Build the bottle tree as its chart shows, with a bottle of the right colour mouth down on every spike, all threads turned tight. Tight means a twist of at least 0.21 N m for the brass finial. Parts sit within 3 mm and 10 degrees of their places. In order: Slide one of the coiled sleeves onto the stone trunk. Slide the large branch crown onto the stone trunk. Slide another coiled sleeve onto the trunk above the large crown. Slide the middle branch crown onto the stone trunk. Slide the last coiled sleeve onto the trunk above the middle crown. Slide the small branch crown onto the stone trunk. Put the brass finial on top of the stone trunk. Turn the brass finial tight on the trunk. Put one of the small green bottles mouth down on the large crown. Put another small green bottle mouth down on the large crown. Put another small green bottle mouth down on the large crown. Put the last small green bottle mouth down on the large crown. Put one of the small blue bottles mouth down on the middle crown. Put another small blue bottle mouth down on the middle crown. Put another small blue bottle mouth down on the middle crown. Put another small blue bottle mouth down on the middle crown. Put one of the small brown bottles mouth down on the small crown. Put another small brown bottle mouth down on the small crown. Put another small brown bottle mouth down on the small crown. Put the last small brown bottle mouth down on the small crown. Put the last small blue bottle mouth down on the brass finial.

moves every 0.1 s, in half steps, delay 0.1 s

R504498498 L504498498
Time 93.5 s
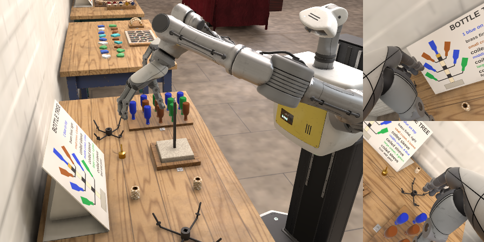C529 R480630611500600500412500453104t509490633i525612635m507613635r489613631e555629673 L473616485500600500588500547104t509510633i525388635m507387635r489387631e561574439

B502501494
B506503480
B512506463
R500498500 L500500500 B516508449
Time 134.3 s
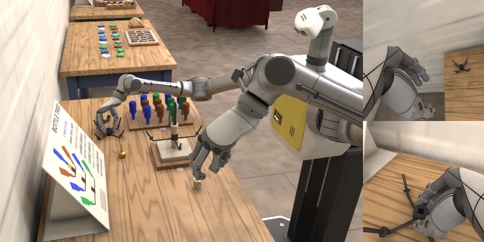C529 R422697590511588454403500477020t515529634i527565636m507567635r489544567e526667637 L517610406489598514578500562043t514479634i526420636m507420635r489456571e619582378

R513430494500486500500t501509498r500501497
R528418485500476500500t501510497m500497499r500501497
R540420476500468500500t501512497i498492497r500501497
R546426473500464500500t501513497m500496499r500501498
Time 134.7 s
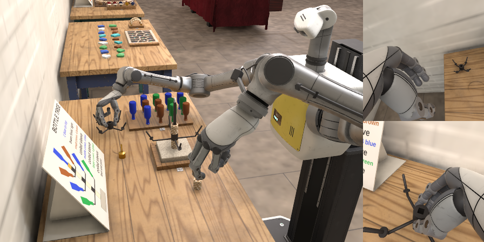C529 R425685588515588455406500467021t515529634i526565636m507567635r489545563e524662639 L517610406489598514578500562043t514479634i526420636m507420635r489456571e619582378

R550428471500462500500t501513497
R551430468500462498500t501513497r500502499
R551430468500462498500t501513497i499491497
R553432468500462500500t501513497
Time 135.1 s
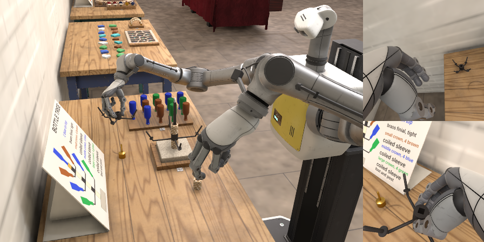C529 R436671582526588462418500443020t515529634i526565636m507567635r489546561e522655641 L517610406489598514578500562043t514479634i526420636m507420635r489456571e619582378

R553432468500462500500t501513497
R555434468500462498500t501513497
R555434468500464498500t501512497
R557434465500464498500t501512497i498492498
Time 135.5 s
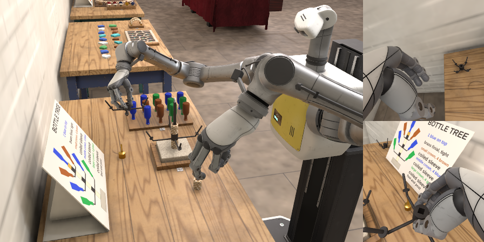C529 R448657575536589471437500422020t515529634i527565636m507567635r489547560e518649639 L517610406489598514578500562043t514479634i526420636m507420635r489456571e619582378

R557434465500462498500t501513497
R559436465498462498500t501513497
R559440465498462498500t501513497e479464486
R561440465500462500500t501513497e480446493
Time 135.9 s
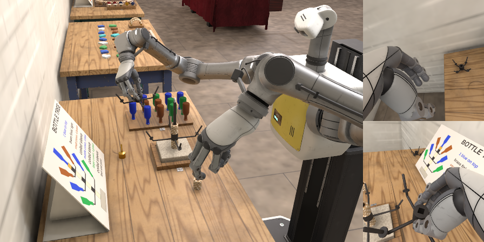C529 R460644568543589482460500408020t515529634i527565636m507567635r489547560e514643636 L517610406489598514578500562043t514479634i526420636m507420635r489456571e619582378

R562442462500464500500t501513497e483438497
R566446462500464498500t501512497e481452487
R568450461500464498500t501512497e481454483
R570460459500464498500t501512497e480460479
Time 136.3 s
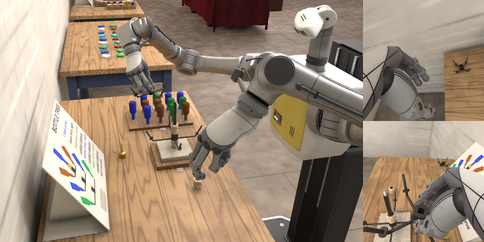C529 R474632560546589494487500401020t515530634i527565637m507567635r489547560e510632635 L517610406489598514578500562043t514479634i526420636m507420635r489456571e619582378

R571468457500464498500t501512497e479478471
R573486456498462498500t501512497
R572500458498466498500t501512497
R544502476500480498500t501512497
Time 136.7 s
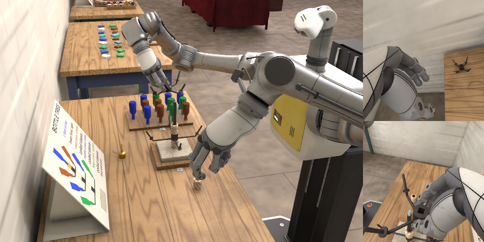C529 R489626551546589508515500401020t515530634i527565636m507567635r489547560e506627630 L517610406489598514578500562043t514479634i526420636m507420635r489456571e619582378

R517498493t501512497
Rt501512497
Rt501512497
Rt501512497
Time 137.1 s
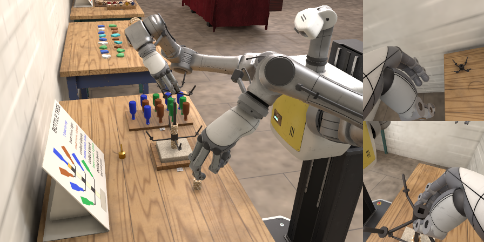C529 R495627548545588512524500403020t515530634i527565637m507567635r489547560e505628628 L517610406489598514578500562043t514479634i526420636m507420635r489456571e619582378

Rt501512497
R502508502498502502500t501512497
R505524503493504505500t501512497i498491497
R505534503493506505500t501512497
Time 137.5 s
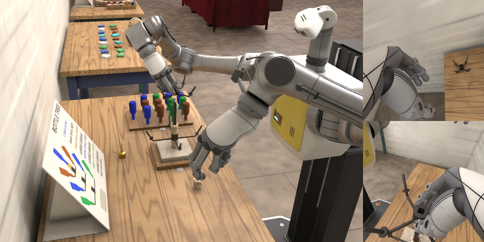C529 R495629548545589510523499403020t515530634i527565636m507567635r489547560e505629628 L517610406489598514578500562043t514479634i526420636m507420635r489456571e619582378

R503534504t501512497
R500532502t501513497
R502530500
R502540502t501512497
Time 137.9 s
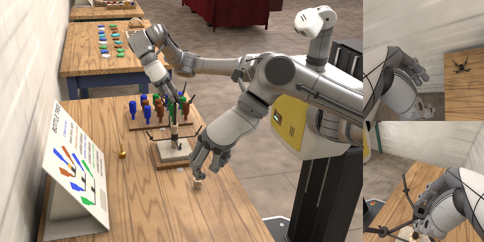C529 R495636548544590507521497402020t515529634i527565636m507567635r489547560e508634631 L517610406489598514578500562043t514479634i526420636m507420635r489456571e619582378

R502558502
R502574502t501513497
R502582502
R502570502
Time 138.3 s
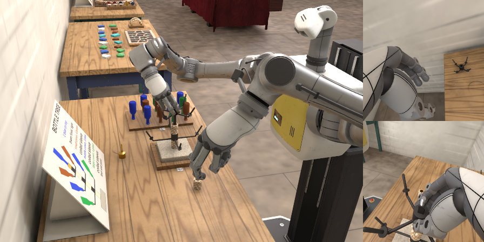C529 R495651548544590507521497402020t515529634i527565636m507567635r489547560e511641633 L517610406489598514578500562043t514479634i526420636m507420635r489456571e619582378

R502546502
R502522500
R502506500
hold
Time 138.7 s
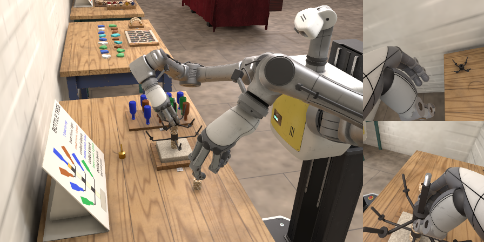C529 R495660548544590507521497402020t515529634i527565636m507566635r489547560e513648634 L517610406489598514578500562043t514479634i526420636m507420635r489456571e619582378

hold
Rt501509498i498494498m500498499 L499526539502516500500t500502500i500498500m500498501
R500498502t500503500i499498500m500499500 L498554576504530499500
Rt500499500i500501500m500501500 L497566586504534501500
R500496502 L498566588506536501500e481504497
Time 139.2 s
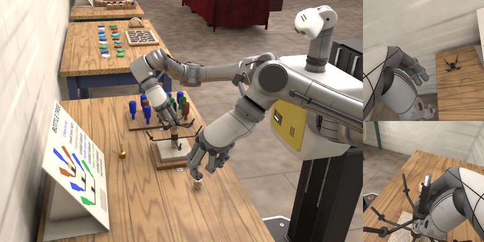C529 R495660548543590507521498402021t515529634i526565637m507567635r489547560e513648634 L516616414491598516585499553046t514480634i526418636m507418636r489456571e618583377

R498488500t500499500m500501500 L498564588508536501500
R490472500i500501500m500501500 L498562588506536501500
R475444496t500497500i500502500m500503500 L498566588506536501500
R461424499500502500500t499494500i499507499m500507500r500498503 L497566586508536501500
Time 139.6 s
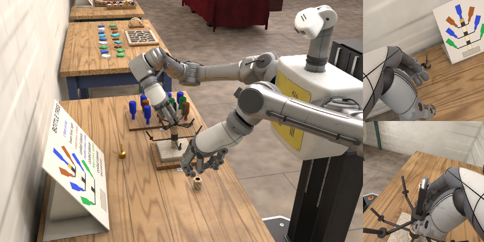C529 R494657548543590507521497402025t515527635i527568637m507568635r489547560e512646633 L515631433496598522596498528047t513481634i526418636m507418636r489456571e612584377

R449420511502514502500t499492500i499512499m500510500r500497507 L495566586508536501500
R440426527503528504500t499495499r500497507 L498564588506536501500e433520502
R434436549503536504500t500499499r500499506 L498564590506536501500e426524507
R435450567505536505500t500502500i500501500r500500504 L498564590506536501500e422532508
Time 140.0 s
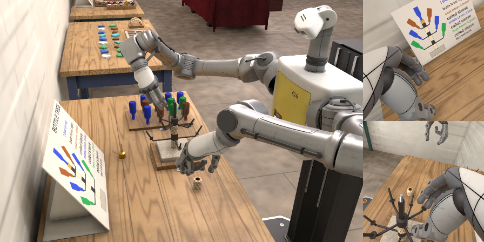C529 R482640550543590503510499401041t514520634i526578636m507578635r489544566e508635631 L514645452503596526600497501047t513481634i526418636m507418636r489456571e599588377

R439460578505536505500r500500503 L496566590506536501500e413542514
R446464585505538505500 L496566588508536501500e414544518
R458468593505538505500 L498566588508536501500
R467470599507538505500 L498566588507534503500
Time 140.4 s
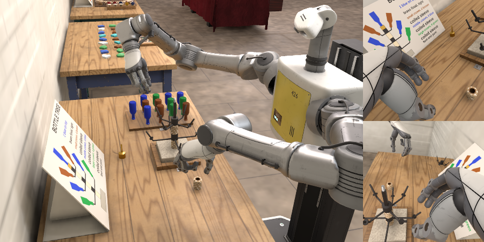C529 R470632564541591495485501401041t514522634i526579636m507579635r489544571e512627639 L513658469510596528597497477047t513481634i526418636m507418636r489456571e581596380

R478470602507536505500 L498566588507534503500
R486470602505536505500 L499562582506532501500
R494470603505536505500 L501538549504520501500
R503468603507538505500 L501512516502508502500
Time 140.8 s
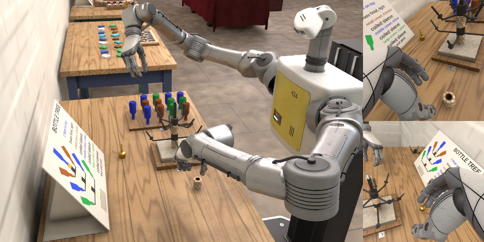C529 R461625588535593487455504411041t514522634i526579636m507579635r489544571e522620651 L512674490518594529586499450047t513481634i526418636m507418636r489456571e563608387

R512466601507536505500
R514464601507536503500e567460543
R514466601507536503500e568454538 L502500500
R514464601505538505500
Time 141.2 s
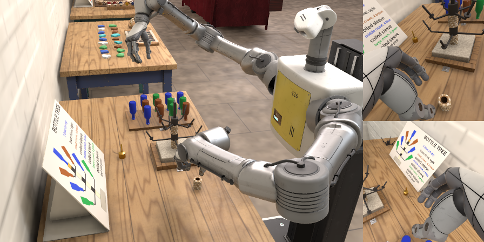C529 R462618611527594482431506428041t514522634i526579636m507579635r489544571e537612662 L512675492518594529585500447047t513481634i526418636m507418636r489456571e562610387

R510462602505538505500
R507464592507534503500
R504476554504520501500
R503490516502506502500
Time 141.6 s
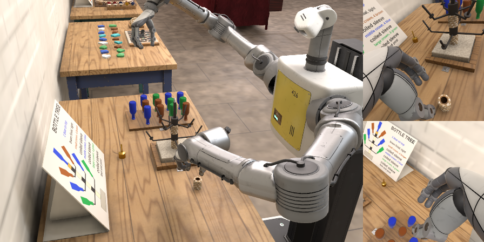C529 R463611633519596478414506450041t514522634i526579636m507579635r489544571e551602668 L512676492518594529585500447047t513481634i526418636m507418636r489456571e561610388

hold
hold
hold
hold
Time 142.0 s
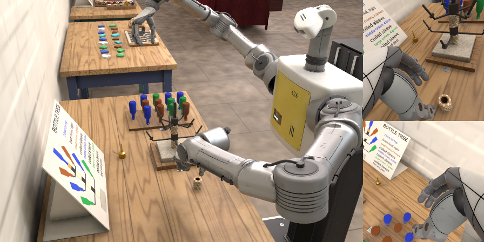C529 R463610635518596479412506452041t514522634i526579636m507579635r489544571e552600669 L512676492518594529585500447047t513481634i526418636m507418636r489456571e561610388

R506498497 L504498497
L503498495
R506498497
hold
hold
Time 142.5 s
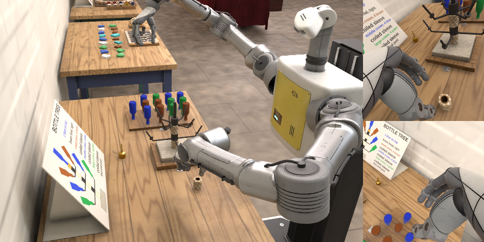C529 R463610635518596479412506452041t514522634i526579636m507579635r489544571e553600669 L512676492518594529585500447047t513481634i526418636m507418636r489456571e562610387

L508532513
L514566524t500498500i500502500m500503500
L517576527t501495500i500506500m500506500e471542520
L518570523t501495500e475542521
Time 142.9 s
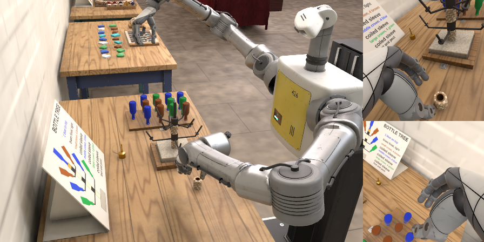C529 R463610635518596479412506452041t514522634i526579636m507579635r489544571e553600669 L514683495518594529585500447046t514480634i526418636m507419636r489456571e559614389

L515552516t501495500i500506500m500506500e484536513
L510530508t501496500i500506500m500506500
L505514503t501496500i500506500m500506500
Lt501496500i500506500m500506500
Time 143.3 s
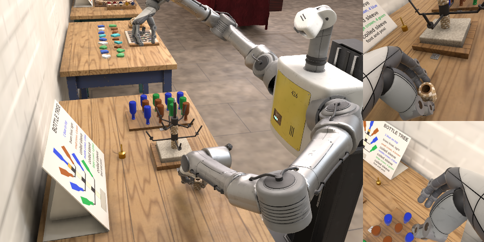C529 R463610635518596479412506452041t514522634i526579636m507579635r489544571e552600669 L516695499519594529585500447032t514474634i526426636m507427636r489456571e555622392

Lt501496500i500506500m500506500
Lt501496500i500506499m500506499
Lt500498500i500502499m500502499
Lt501493499i499503499m500502499r500500499
